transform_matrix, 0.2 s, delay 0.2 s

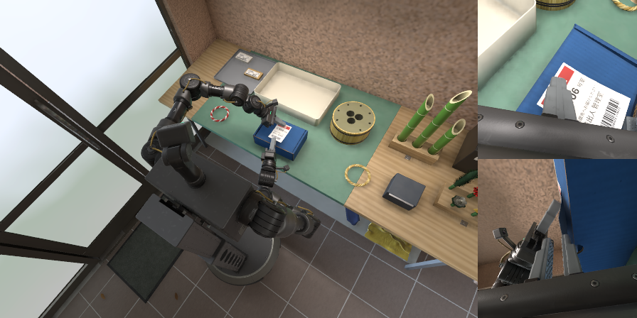R 469 -46 106, 94 35 -3, -2 -2 -100, 14. L 586 -35 101, 25 -67 -70, -94 -35 0, 0. Base. Camera -74 -412 1217, 30 37 -88, 53 -83 -17
right matrix: 0.349 -0.022 0.937 0.469 -0.937 -0.022 0.348 -0.046 0.013 -1.000 -0.028 0.106; gripper: 0.014
left matrix: 0.242 -0.938 0.247 0.586 -0.661 -0.346 -0.666 -0.035 0.710 -0.002 -0.704 0.101; gripper: 0.000
base: 0.000 0.000 0.000

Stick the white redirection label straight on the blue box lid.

right matrix: 0.348 -0.012 0.937 0.439 -0.937 -0.017 0.348 -0.052 0.011 -1.000 -0.017 0.085
left matrix: 0.245 -0.938 0.245 0.586 -0.666 -0.346 -0.661 -0.035 0.705 -0.001 -0.709 0.097; gripper: 0.001
